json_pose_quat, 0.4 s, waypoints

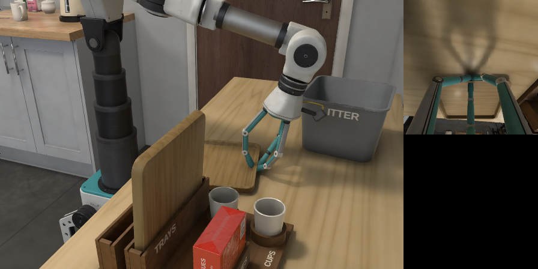R 658 -372 14, -28 -5 -96, -33 -93 14, 3, tips 0 -5 198, 4 3 199, -13 7 199. Base. Camera 834 -1175 497, -33 83 -44, 93 36 -1
{"arm": {"position": [0.658, -0.372, 0.014], "rotation": [0.049, 0.974, -0.177, -0.137], "gripper": 0.003, "thumb": [0.000, -0.005, 0.198], "index": [0.004, 0.003, 0.199], "middle": [-0.013, 0.007, 0.199]}, "base": [0.000, 0.000, 0.000]}

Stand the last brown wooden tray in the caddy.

{"arm": {"position": [0.656, -0.374, 0.043], "rotation": [0.027, 0.981, -0.178, -0.075], "gripper": 0.001, "thumb": [0.000, 0.006, 0.194], "index": [-0.011, -0.006, 0.192], "middle": [0.003, -0.001, 0.193]}}
